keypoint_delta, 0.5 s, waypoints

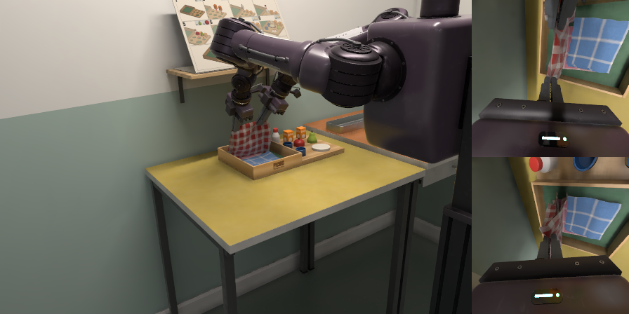R 67 389 1392, -51 84 21, 46 47 -76, 3. L -24 391 1338, -18 88 44, 46 47 -75, 2. Base. Camera 539, -2 35 94, 100 6 0

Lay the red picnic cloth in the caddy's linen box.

R510491483511514482516512473 L509491485514509477517518472 B500500500
